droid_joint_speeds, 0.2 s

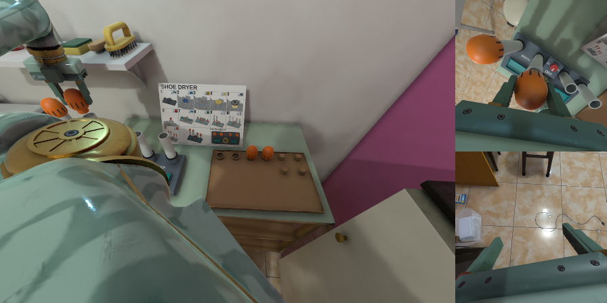R joints -20 0 54 30 119 21 116, -203 -455 516, -41 -42 -81, -84 51 16, 110. L joints 85 131 -74 85 133 -125 63, 35 729 1118, -13 6 -99, 90 -42 -14, 52. Torso joints 358. Base. Head 50 49. Camera 109 60 1392, 43 50 -75, 76 -65 0

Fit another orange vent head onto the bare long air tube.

[0.00, 0.00, 0.00, -0.01, -0.01, 0.00, 0.01, 0.00, 0.05, -0.01, -0.07, 0.01, -0.06, 0.06, -0.02, 0.62, 0.000, 0.000, 0.000, 0.00, 0.00, 0.00]
